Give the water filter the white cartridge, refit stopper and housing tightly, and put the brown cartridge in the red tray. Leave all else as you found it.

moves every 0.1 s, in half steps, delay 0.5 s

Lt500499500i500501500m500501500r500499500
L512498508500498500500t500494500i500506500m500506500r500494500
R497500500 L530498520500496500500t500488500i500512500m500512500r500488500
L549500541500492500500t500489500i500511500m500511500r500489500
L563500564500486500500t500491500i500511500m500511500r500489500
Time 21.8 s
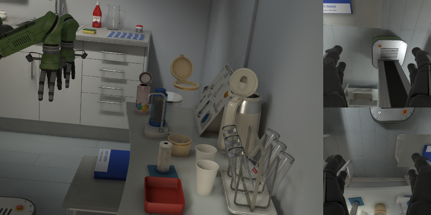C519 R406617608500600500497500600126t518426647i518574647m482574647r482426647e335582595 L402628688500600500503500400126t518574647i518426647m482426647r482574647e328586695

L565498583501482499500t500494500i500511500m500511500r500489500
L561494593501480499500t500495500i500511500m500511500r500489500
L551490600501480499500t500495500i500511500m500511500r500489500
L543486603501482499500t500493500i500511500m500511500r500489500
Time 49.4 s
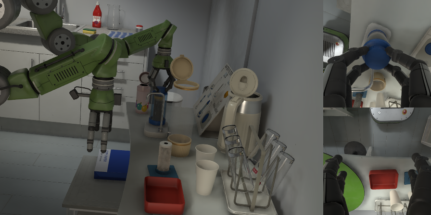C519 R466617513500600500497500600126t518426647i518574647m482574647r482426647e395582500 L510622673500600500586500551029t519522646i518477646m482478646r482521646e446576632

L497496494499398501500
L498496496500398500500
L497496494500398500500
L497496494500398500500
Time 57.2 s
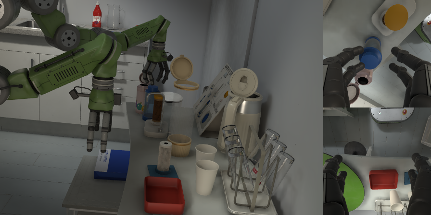C519 R466617513500600500497500600126t518426647i518574647m482574647r482426647e395582500 L505619688500600501426501433051t518534647i518467647m482467646r482533646e446572639

L499498499
hold
hold
L497516497
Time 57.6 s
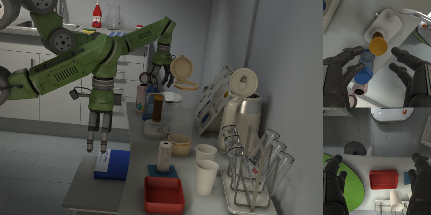C519 R466617513500600500497500600126t518426647i518574647m482574647r482426647e395582500 L509618673500600500423500436051t518534647i518467647m482467646r482534646e446574633

L497538497t500499500i500501500r500499501
L497562497i500501500
L499574499i500501500
L499562499i500499500
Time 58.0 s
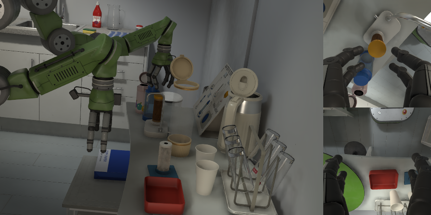C519 R466617513500600500497500600126t518426647i518574647m482574647r482426647e395582500 L509618673500600500423500436051t518534647i518467647m482467646r482534646e446574633

L499542499i500499500
L497520497r500501500
hold
L497498497
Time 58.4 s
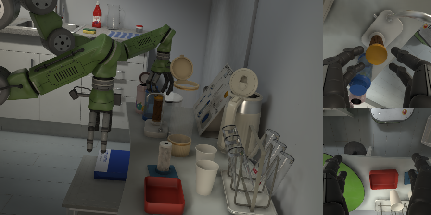C519 R466617513500600500497500600126t518426647i518574647m482574647r482426647e395582500 L509631673500600500423500436050t518533647i518467647m482467646r482533647e445580632

Lt500497500i500503500m500502501r500496500
Lt500491500i500508500m500508501r500490500
Lt500488500i500512500m500511500r500487499
Lt500488500i500512500m500512500r500487500
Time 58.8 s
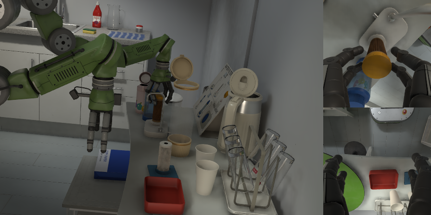C519 R466617513500600500497500600126t518426647i518574647m482574647r482426647e395582500 L509637673500600500423500436051t518533647i518467647m482467646r482533647e445583632

Lt500489500i500512500m500513500r500492500
Lt500497500i500501500m500505500r500499500
Lt500496498i500506498m500505498r500493498
Lt500490495i500515494m500513494r500485494
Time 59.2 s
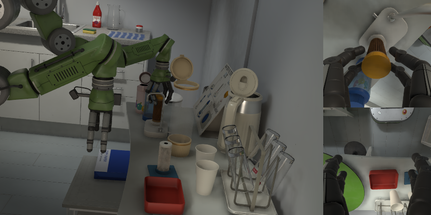C519 R466617513500600500497500600126t518426647i518574647m482574647r482426647e395582500 L509637673500600500423500436036t518525647i518473647m482473647r482525647e445583632

Lt500485493i500523491m500520491r500477490
Lt500485494i500523491m500521491r500477490
Lm500520492r500479491
Lr500480492
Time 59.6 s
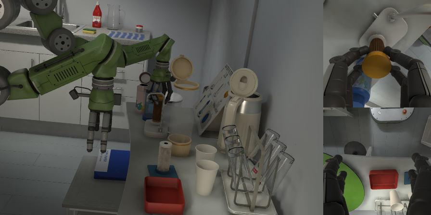C519 R466617513500600500497500600126t518426647i518574647m482574647r482426647e395582500 L509636673500600500423500436027t519520647i518477647m482479647r482521647e445583632

hold
hold
L499476499
L497458497
